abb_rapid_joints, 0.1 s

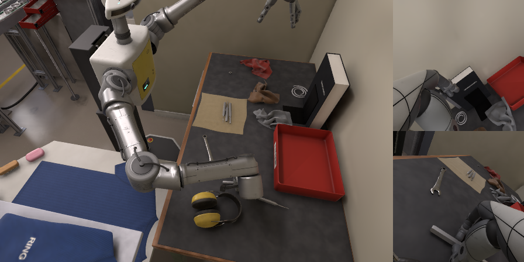R joints 61 69 -60 80 124 -77 -79, 631 -387 927, -1 0 -100, -11 99 0, 0, tips 18 39 122, 19 62 123, 7 47 73, -11 45 65. L joints 116 44 -63 84 84 -99 64, 673 55 1408, 0 0 -100, -100 0 0, 104, tips 9 10 133, 25 -112 135, 6 -113 135, -11 -113 131. Torso joints 717. Base. Camera 561 -837 1820, -14 61 -78, 98 21 -1
T_ROB_R: MoveAbsJ [60.8,69.3,-59.5,80.4,123.7,-77.4,-78.5], vmax, fine, tool0;
T_ROB_R: g_MoveTo 0.0;
T_ROB_R: Set_thumb [17.8,39.1,122.0];
T_ROB_R: Set_index [19.1,61.7,123.4];
T_ROB_R: Set_middle [7.3,47.5,72.7];
T_ROB_R: Set_ring [-10.7,44.7,64.6];
T_ROB_L: MoveAbsJ [115.7,44.3,-62.7,83.5,84.1,-98.7,63.9], vmax, fine, tool0;
T_ROB_L: g_MoveTo 103.7;
T_ROB_L: Set_thumb [8.8,10.0,133.1];
T_ROB_L: Set_index [24.9,-112.5,134.8];
T_ROB_L: Set_middle [6.5,-112.6,135.3];
T_ROB_L: Set_ring [-11.3,-113.3,131.3];
Set_torso [717.5];
Set_base [0.0,0.0,0.0];

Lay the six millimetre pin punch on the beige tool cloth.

T_ROB_R: MoveAbsJ [61.2,69.8,-59.2,81.0,123.9,-77.7,-77.9], vmax, fine, tool0;
T_ROB_R: g_MoveTo 0.4;
T_ROB_R: Set_thumb [17.8,45.1,120.0];
T_ROB_R: Set_index [19.1,56.7,121.3];
T_ROB_R: Set_middle [7.3,47.5,71.6];
T_ROB_R: Set_ring [-10.7,44.7,63.6];
T_ROB_L: MoveAbsJ [115.7,44.4,-62.7,83.6,84.2,-98.7,63.9], vmax, fine, tool0;
Set_base [0.1,0.0,0.0];
